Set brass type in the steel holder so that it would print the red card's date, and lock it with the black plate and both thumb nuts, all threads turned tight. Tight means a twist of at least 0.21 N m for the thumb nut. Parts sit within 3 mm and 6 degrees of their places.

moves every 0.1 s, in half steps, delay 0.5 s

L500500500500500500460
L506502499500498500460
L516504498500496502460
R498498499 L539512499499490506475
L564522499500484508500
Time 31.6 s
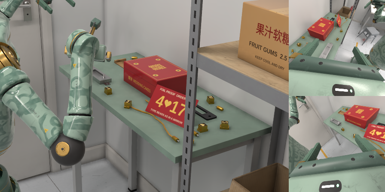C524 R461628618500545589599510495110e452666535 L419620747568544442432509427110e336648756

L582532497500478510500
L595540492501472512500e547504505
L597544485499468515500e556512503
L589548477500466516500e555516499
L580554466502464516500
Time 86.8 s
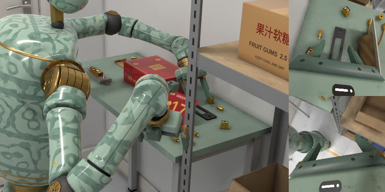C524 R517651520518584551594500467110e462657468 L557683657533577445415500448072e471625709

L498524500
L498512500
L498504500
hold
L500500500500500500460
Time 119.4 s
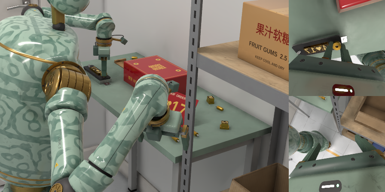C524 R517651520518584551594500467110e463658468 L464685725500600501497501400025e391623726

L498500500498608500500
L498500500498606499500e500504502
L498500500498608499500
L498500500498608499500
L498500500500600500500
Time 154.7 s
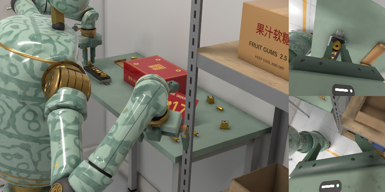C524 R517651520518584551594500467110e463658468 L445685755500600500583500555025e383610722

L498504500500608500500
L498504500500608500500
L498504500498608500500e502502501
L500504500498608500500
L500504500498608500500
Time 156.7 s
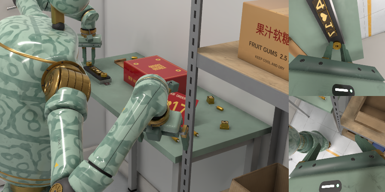C524 R517651520518584551594500467110e463658468 L445685755500600500401500516025e385605722

L498502500500476500500
L500500500500440500500
L500498498500406500500
L500496498500390500500e496508501
L500496500502386500500
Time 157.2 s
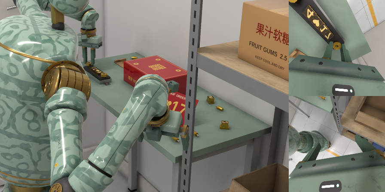C524 R517651520518584551594500467110e463658468 L445685755500600500406500534025e385605722

L500496500502386500500
L498496499500386500500
L500496498500384500500e496508499
L500498500502384501500
L500500500502386500500
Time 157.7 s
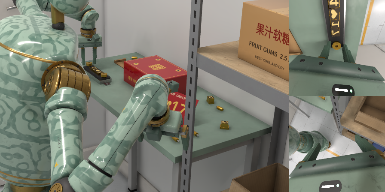C524 R517651520518584551594500467110e463658468 L445685755500600500406500465037e385605722

L500498500502388500500
L498498500500386500500e496510501
L500500500500386500500
L500500500502386500500
L500500498502386501500
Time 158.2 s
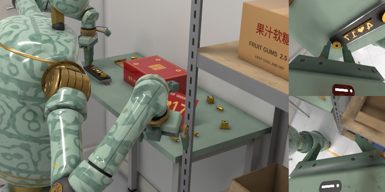C524 R517651520518584551594500467110e463658468 L445685755500600500484500401037e384607722

L498498500500386500500
L500500500500386500500e498508500
L500500500502386500500
L500500498502386501500
L498498499500386502500
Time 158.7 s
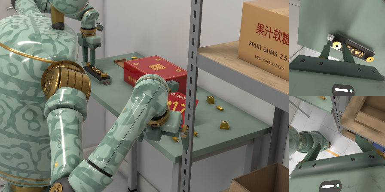C524 R517651520518584551594500467110e463658468 L445684755500600500577500436037e384608722

L500500500500386500500e496512501
L500502500502386500500
L500502500502386500500
L498502499500386500500
L500502500500384500500
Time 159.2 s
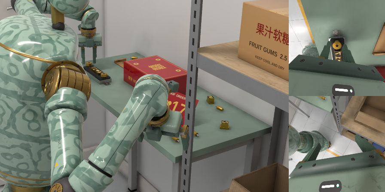C524 R517651520518584551594500467110e463658468 L445684755500600500597500524037e383609722

L500504500500386500500e498512500
L500504500500394500500
L498502499500432502500
L498498499500474502500
hold
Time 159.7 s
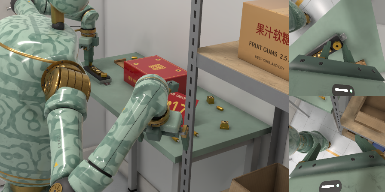C524 R517651520518584551594500467110e463658468 L445685755500600500518500598037e383611722

L500500500500500500463
hold
hold
hold
L500500500500508500500
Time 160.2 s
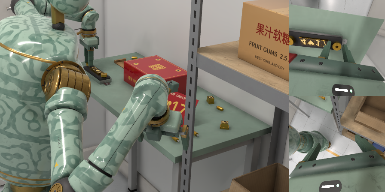C524 R517651520518584551594500467110e463658468 L445685755500600500458500591037e382612722

L500500500500544498500
L500500500498584499500
L500500500498604500500
L500500498498606500500
L500500498498606499500e500500500
L500500498498608499500
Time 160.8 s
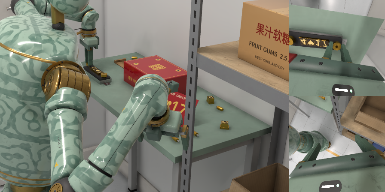C524 R517651520518584551594500467110e463658468 L445685755500600500458500591025e383612722

L500500498498608500500
L500500498498606500500
L500500498498606500500
L500500498498608500500e500500500
L500500498498608500500
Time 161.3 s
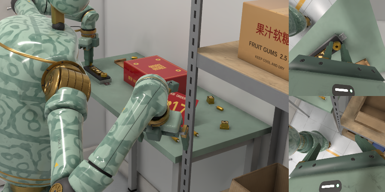C524 R517651520518584551594500467110e463658468 L445685755500600500535500594025e383611722

L500500498498608500500
L498500499498608500500
L498498499498608500500
L498498499498606500500e500498500
L498498499498606500500
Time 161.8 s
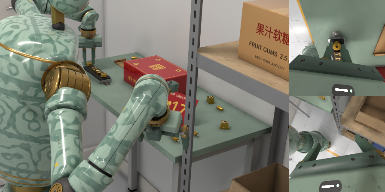C524 R517651520518584551594500467110e463658468 L445686755500600500599500513025e383609722

L498498499498606500500
L498498499498608500500
L498498499498608500500
L498498499498608500500e500500500
L498498500498606500500
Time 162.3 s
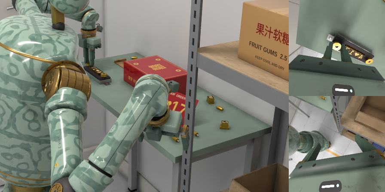C524 R517651520518584551594500467110e463658468 L445686755500600500566500424025e384608722

L498498500498606500500
L496498501498608500500
L498498500499608502500
L498498500499608502500e502502501
L499498502498608500500
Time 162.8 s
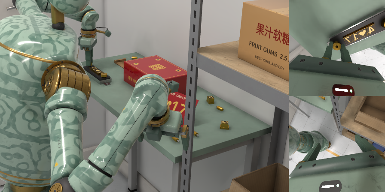C524 R517651520518584551594500467110e463658468 L445686755500600500474501404025e384607722

L499498502498608500500
L499498502500600500500
L499498502500564500500
hold
L500498502502504500500
